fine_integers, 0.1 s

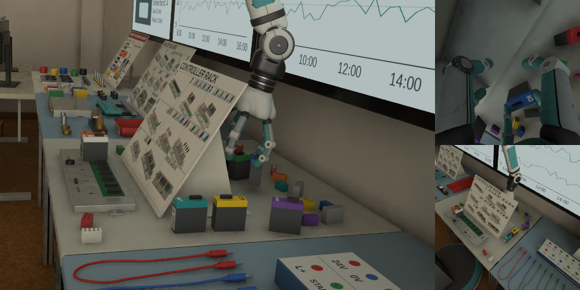R 550 -118 871, -22 9 -97, 91 -34 -24, 100, tips 0 -54 147, 51 -16 146, 35 49 147, -35 48 147, -50 -17 146. Base. Camera 124 -1185 1160, 32 92 -24, 95 -31 9
55035,-11841,87124,-24105,-16780,1972,9954,0,-5365,14673,5052,-1643,14638,3485,4915,14696,-3484,4813,14713,-5049,-1654,14643,0,0,0

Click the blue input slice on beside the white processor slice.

55193,-12342,87430,-23975,-17021,1835,8282,0,-5385,14674,5064,-1619,14670,2485,4415,14596,-2584,4313,14613,-5084,-1697,14647,-3,-2,2
